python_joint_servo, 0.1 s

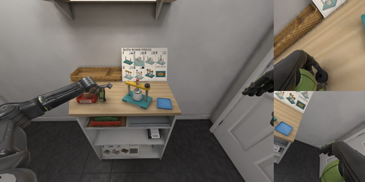R joints 119 61 -73 121 -88 101 -120, 390 -232 303, 0 0 -100, 100 0 0, 96, tips 15 -12 123, 21 106 124, 4 106 125, -13 107 122, -28 104 102. L joints 62 67 -64 95 51 -67 53, 544 421 18, 0 0 -100, -93 -37 0, 16, tips 15 -24 124, 16 -67 125, 6 -44 72, -10 -40 64, -21 -39 57. Torso joints 361. Camera 105 27 494, 76 24 -60, 30 -95 0
right.servo_j([2.075, 1.058, -1.269, 2.109, -1.539, 1.756, -2.097])
right.gripper.move(0.096)
right.move_thumb(0.015, -0.012, 0.123)
right.move_index(0.021, 0.106, 0.124)
right.move_middle(0.004, 0.106, 0.125)
right.move_ring(-0.013, 0.107, 0.122)
right.move_little(-0.028, 0.104, 0.102)
left.servo_j([1.085, 1.175, -1.116, 1.666, 0.885, -1.165, 0.929])
left.gripper.move(0.016)
left.move_thumb(0.015, -0.024, 0.124)
left.move_index(0.016, -0.067, 0.125)
left.move_middle(0.006, -0.044, 0.072)
left.move_ring(-0.010, -0.040, 0.064)
left.move_little(-0.021, -0.039, 0.057)
torso.move(0.361)

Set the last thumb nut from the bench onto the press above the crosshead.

left.servo_j([1.085, 1.173, -1.116, 1.667, 0.883, -1.166, 0.931])
left.gripper.move(0.001)
left.move_thumb(0.017, -0.038, 0.121)
left.move_index(0.017, -0.053, 0.122)
left.move_middle(0.006, -0.044, 0.069)
left.move_ring(-0.010, -0.040, 0.061)
left.move_little(-0.020, -0.039, 0.055)
